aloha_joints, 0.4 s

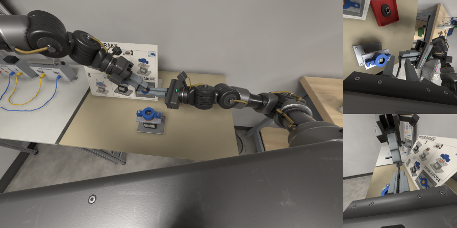R joints 50 38 -71 129 -12 -25 -125, 466 16 1080, 41 89 -17, 91 -39 15, 5. L joints 107 35 -111 109 -31 28 -28, 479 55 1105, -17 -70 -70, -37 -61 70, 28. Torso joints 787. Base. Head -8 59. Camera 117 -10 1467, 51 -7 -86, -15 -99 0
[1.868, 0.608, -1.933, 1.907, -0.533, 0.497, -0.481, 0.25, 0.876, 0.667, -1.242, 2.248, -0.210, -0.444, -2.184, 0.04, 0.787, 0.000, 0.000, 0.000, -0.146, 1.030]

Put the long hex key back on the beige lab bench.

[1.914, 0.661, -1.930, 1.899, -0.565, 0.570, -0.498, 0.25, 0.876, 0.666, -1.242, 2.248, -0.210, -0.446, -2.184, 0.00, 0.787, 0.000, 0.000, 0.000, -0.146, 1.030]
